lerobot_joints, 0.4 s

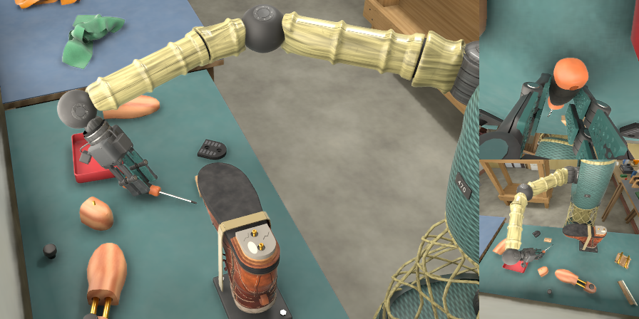R joints 96 32 71 54 -48 -103 -128, 870 -269 40, -51 31 -81, -51 -86 0, 30. Torso joints 478. Camera 853 807 1078, -15 -72 -68, -98 21 0
{"j1.pos": 95.9, "j2.pos": 32.0, "j3.pos": 70.9, "j4.pos": 54.0, "j5.pos": -48.2, "j6.pos": -103.2, "j7.pos": -128.4, "grip.pos": 27, "t1.pos": 477.7}

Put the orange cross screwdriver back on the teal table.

{"j1.pos": 95.5, "j2.pos": 31.9, "j3.pos": 70.6, "j4.pos": 53.9, "j5.pos": -48.2, "j6.pos": -102.6, "j7.pos": -128.7, "grip.pos": 0, "t1.pos": 477.8}
